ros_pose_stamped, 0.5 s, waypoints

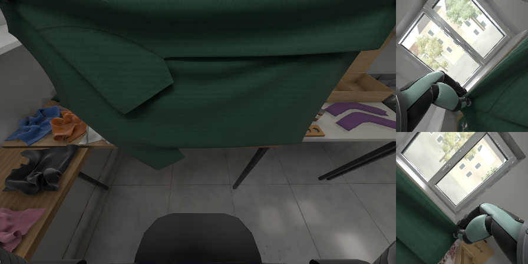R 435 -330 1365, 42 1 -91, 91 0 42, 0, tips 13 30 105, 18 41 105, 3 40 105. L 433 305 1365, 42 0 -91, -91 0 -42, 0, tips 13 -29 105, 18 -42 105, 4 -42 105. Base. Head 0 46. Camera 128 0 1387, 62 0 -79, 0 -100 0
right_pose: {position: {x: 0.4348, y: -0.3299, z: 1.3652}, orientation: {x: 0.691, y: 0.691, z: 0.153, w: 0.149}}
right_gripper: {position: 0.0000}
right_thumb: {thumb_x: 0.0129, thumb_y: 0.0300, thumb_z: 0.1047}
right_index: {index_x: 0.0181, index_y: 0.0406, index_z: 0.1050}
right_middle: {middle_x: 0.0033, middle_y: 0.0400, middle_z: 0.1050}
left_pose: {position: {x: 0.4326, y: 0.3049, z: 1.3650}, orientation: {x: -0.690, y: 0.690, z: -0.154, w: 0.153}}
left_gripper: {position: 0.0000}
left_thumb: {thumb_x: 0.0133, thumb_y: -0.0294, thumb_z: 0.1050}
left_index: {index_x: 0.0180, index_y: -0.0417, index_z: 0.1054}
left_middle: {middle_x: 0.0036, middle_y: -0.0417, middle_z: 0.1053}
base: {forward: 0.0000, left: 0.0000, turn_left: 0.000}
head: {pan: 0.000, tilt: 0.799}

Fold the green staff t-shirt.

right_pose: {position: {x: 0.4290, y: -0.3300, z: 1.3677}, orientation: {x: 0.690, y: 0.691, z: 0.155, w: 0.151}}
right_thumb: {thumb_x: 0.0187, thumb_y: 0.0692, thumb_z: 0.0810}
right_index: {index_x: 0.0141, index_y: 0.0145, index_z: 0.0882}
right_middle: {middle_x: 0.0047, middle_y: 0.0279, middle_z: 0.0972}
left_pose: {position: {x: 0.4268, y: 0.3053, z: 1.3674}, orientation: {x: -0.690, y: 0.690, z: -0.156, w: 0.155}}
left_thumb: {thumb_x: 0.0190, thumb_y: -0.0700, thumb_z: 0.0803}
left_index: {index_x: 0.0142, index_y: -0.0148, index_z: 0.0885}
left_middle: {middle_x: 0.0045, middle_y: -0.0290, middle_z: 0.0970}
base: {forward: 0.0003, left: 0.0000, turn_left: 0.000}
